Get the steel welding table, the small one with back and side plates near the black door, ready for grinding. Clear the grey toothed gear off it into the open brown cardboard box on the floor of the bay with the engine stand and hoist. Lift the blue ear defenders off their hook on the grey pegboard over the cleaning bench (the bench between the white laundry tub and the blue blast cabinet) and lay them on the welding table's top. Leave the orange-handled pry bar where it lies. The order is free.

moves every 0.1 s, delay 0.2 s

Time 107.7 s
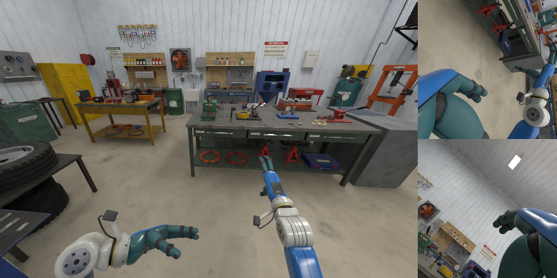C527 R550602365500547588500412547096t515473614i521621615m504622616e556642236 L481601303597488477475436428096t515512623i521394624m504394625e424641225 E500527

B552504502
B550504502
B546504502
B543504502
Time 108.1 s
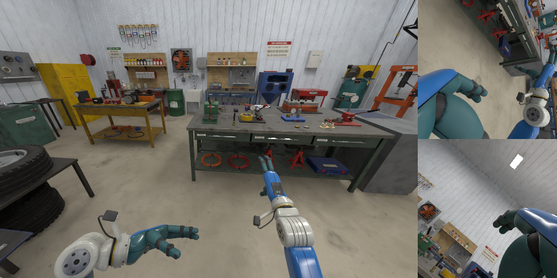C527 R550602365500547588500412547096t515473614i521621615m504622616e556642237 L481601303597488477475436428096t515512623i521394624m504394625e424641226 E500527

B541504502
B538503502
B535503502
B531502502
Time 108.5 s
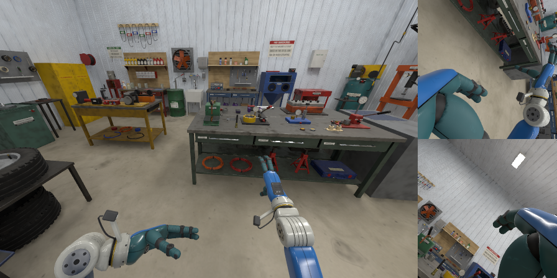C527 R550602365500547588500412547096t515473614i521621615m504622616e556642238 L481601303597488477475436428096t515512623i521394624m504394625e424641226 E500527

B528502501
B525502501
B522502501
B519501501
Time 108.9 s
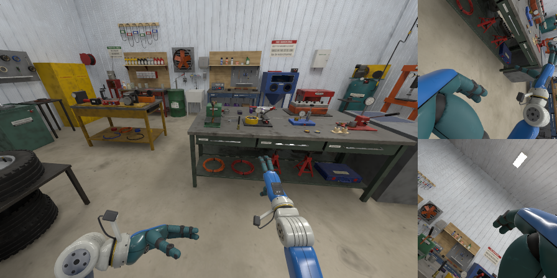C527 R550602365501547588500412547096t515473614i521621615m504622616e556642238 L481601303597488477475436428096t515512623i521394624m504394625e424641227 E500527

B515501501
B512501501
B509501500
B505501500
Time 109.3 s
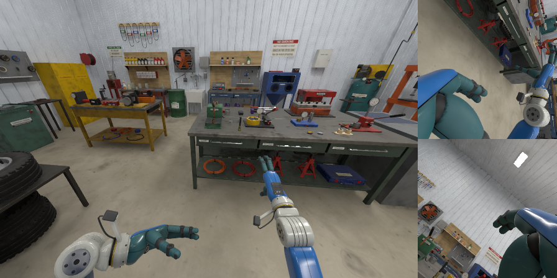C527 R550602365500547588500412547096t515473614i521621615m504622616e556642239 L481601303597488477475436428096t515512623i521394624m504394625e424641227 E500527

hold
hold
hold
hold
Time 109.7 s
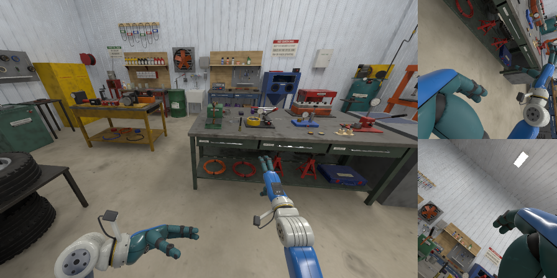C527 R550602365500547588500412547096t515473614i521621615m504622616e556642240 L481601303597488477475436428096t515512623i521394624m504394625e424641228 E500527

hold
hold
hold
hold
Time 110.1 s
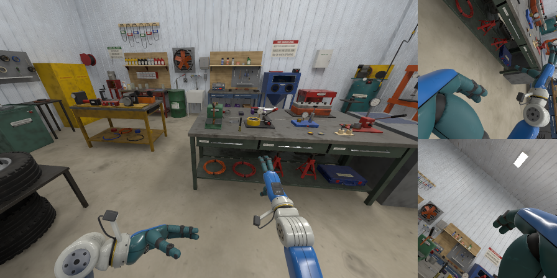C527 R550602365500547588500412547096t515473614i521621615m504622616e556642240 L481601303597488477475436428096t515512623i521394624m504394625e424641228 E500527

hold
B502501500
B504503500
B507505500
B510506500
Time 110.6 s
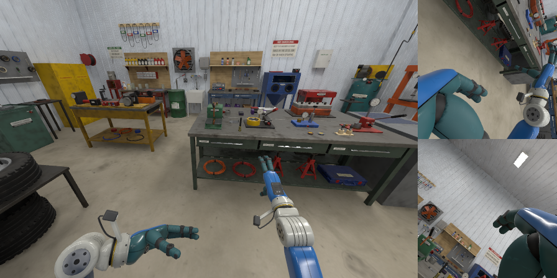C527 R550602365500547588500412547096t515473614i521621615m504622616e556642240 L481601303597488477475436428096t515512623i521394624m504394625e424641229 E500527

B514508500
B516510500
B519512499
B522513499
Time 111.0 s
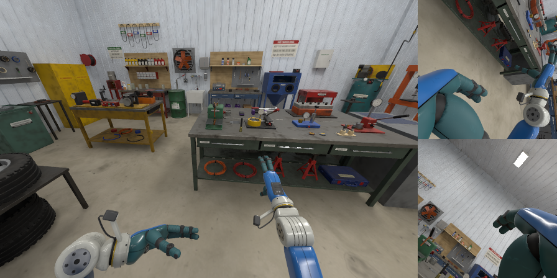C527 R550602365500547588500412547096t515473614i521621615m504622616e555642241 L481601303597488477475436428096t515512623i521394624m504394625e424641229 E500527

B525515500
B527517500
B530519499
B533520499
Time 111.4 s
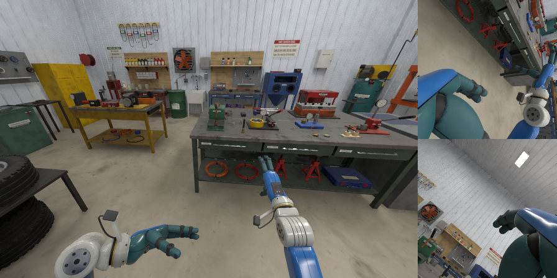C527 R550602365500547588500412547096t515473614i521621615m504622616e555642240 L481601303597488477475436428096t515512623i521394624m504394625e424641229 E500527

B535521499
B537523499
B540525500
B543527500
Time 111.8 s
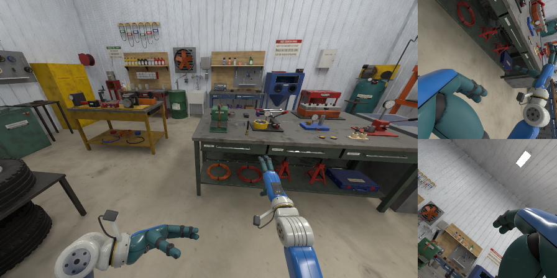C527 R550602365500547588500412547096t515473614i521621615m504622616e556642240 L481601303597488477475436428096t515512623i521394624m504394625e424641229 E500527

B544527499
B546529499
B549530499
B551531499
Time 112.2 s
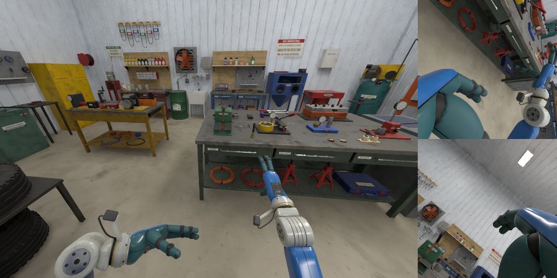C527 R550602365500547588500412547096t515473614i521621615m504622616e555642240 L481601303597488477475436428096t515512623i521394624m504394625e424641229 E500527

B553532499
B554534499
B556535499
B558536499
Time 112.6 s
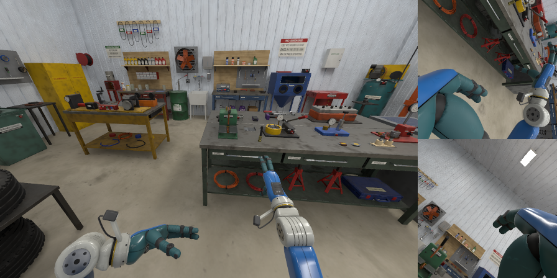C527 R550602365500547588500412547096t515473614i521621615m504622616e556642240 L481601303597488477475436428096t515512623i521394624m504394625e424641229 E500527

B559536499
B560537499
B561538499
B562538499
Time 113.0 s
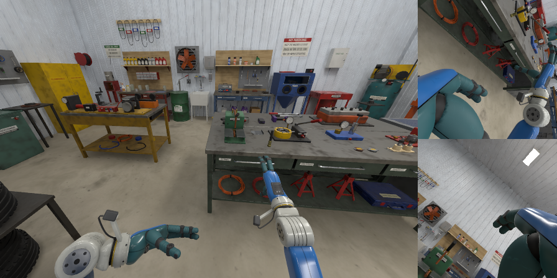C527 R550602365500547588500412547096t515473614i521621615m504622616e556642240 L481601303597488477475436428096t515512623i521394624m504394625e424641229 E500527

B563538499
B564539499
B565541499
B565541499
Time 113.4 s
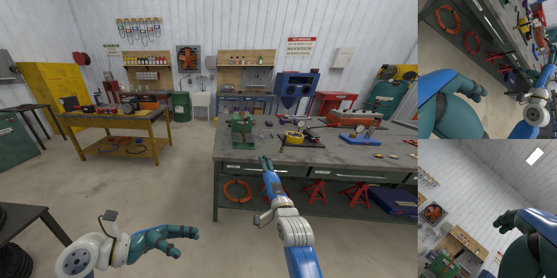C527 R550602365500547588500412547096t515473614i521621615m504622616e556642240 L481601303597488477475436428096t515512623i521394624m504394625e424641228 E500527

B565540499
B566540499
B566541498
B566541498
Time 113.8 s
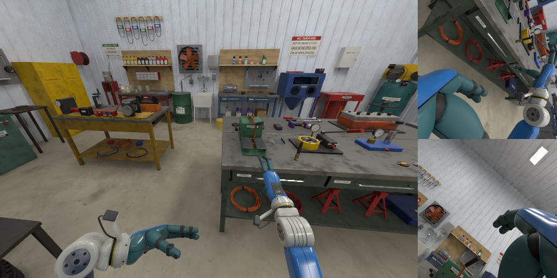C527 R550602365500547588500412547096t515473614i521621615m504622616e556642240 L481601303597488477475436428096t515512623i521394624m504394625e424641228 E500527

B566540499
B566540499
B565540499
B565541499
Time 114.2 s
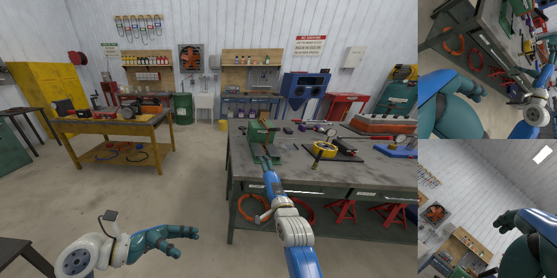C527 R550602365500547588500412547096t515473614i521621615m504622616e556642240 L481601303597488477475436428096t515512623i521394624m504394625e424641229 E500527

B565540499
B564539499
B562538499
B561538499
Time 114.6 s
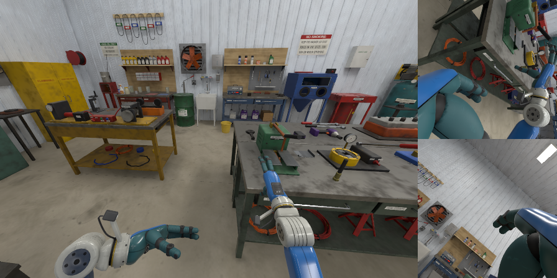C527 R550602365500547588500412547096t515473614i521621615m504622616e556642240 L481601303597488477475436428096t515512623i521394624m504394625e424641229 E500527

B561538499
B560537499
B558535499
B556534499
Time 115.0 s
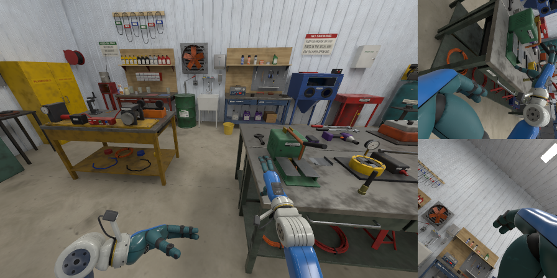C527 R550602365500547588500412547096t515473614i521621615m504622616e556642240 L481601303597488477475436428096t515512623i521394624m504394625e424641229 E500527

B554533499
B552533499
B551532499
B549530499
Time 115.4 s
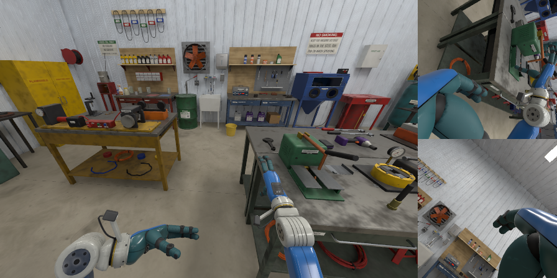C527 R550602365501547588500412547096t515473614i521621615m504622616e556642239 L481601303597488477475436428096t515512623i521394624m504394625e424641228 E500527

B547529499
B544528499
B543526499
B541524499
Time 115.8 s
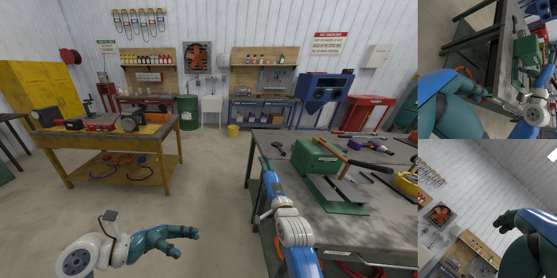C527 R550602365501547588500412547096t515473614i521621615m504622616e556642240 L481601303597488477475436428096t515512623i521394624m504394625e425641228 E500527

B538523500
B534522500
B532520499
B530519499
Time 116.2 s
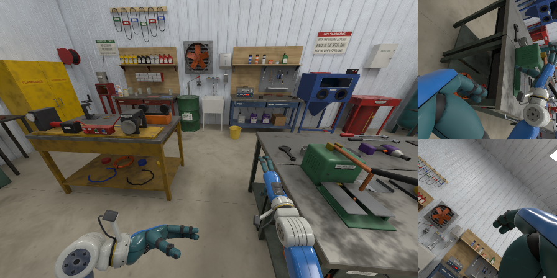C527 R550602365501547588500412547096t515473614i521621615m504622616e556642239 L481601303597488477475436428096t515512623i521394624m504394625e424641228 E500527

B528517500
B525515500
B522513499
B519512499
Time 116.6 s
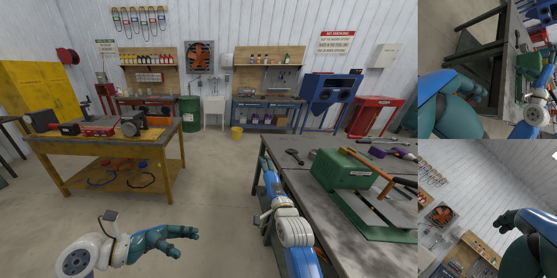C527 R550602365501547588500412547096t515473614i521621615m504622616e556642240 L481601303597488477475436428096t515512623i521394624m504394625e424641228 E500527

B516510500
B513508500
B510506500
B507505500
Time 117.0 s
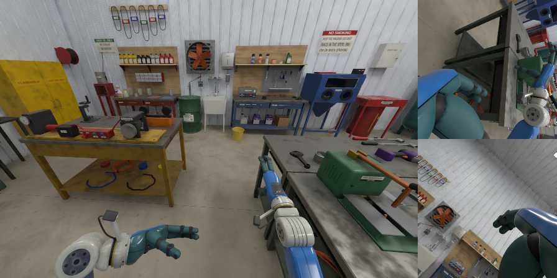C527 R550602365501547588500412547096t515473614i521621615m504622616e556642240 L481601303597488477475436428096t515512623i521394624m504394625e424641228 E500527

B505503500
hold
hold
hold
